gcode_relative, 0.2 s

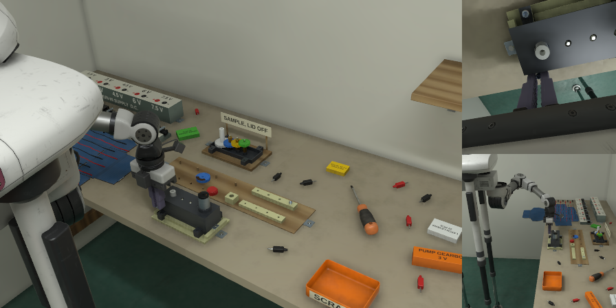R 585 48 60, 0 -1 -100, -13 -99 1, 8. Camera -229 -677 892, 72 44 -55, 49 -87 -6

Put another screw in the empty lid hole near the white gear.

G91 G1 X0.3 Y0.1 Z-4.8 A0.0 B0.0 C0.0 S0.0
